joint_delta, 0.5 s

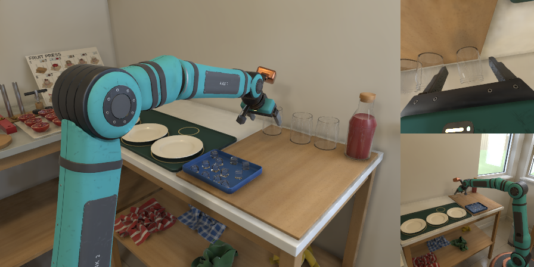R joints -1 12 93 -1 33 1, 922 13 88, 67 0 -74, -1 100 0, 96. Camera -60 -451 500, 72 57 -40, 61 -79 -4

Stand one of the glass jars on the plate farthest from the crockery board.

R500569426500503499500
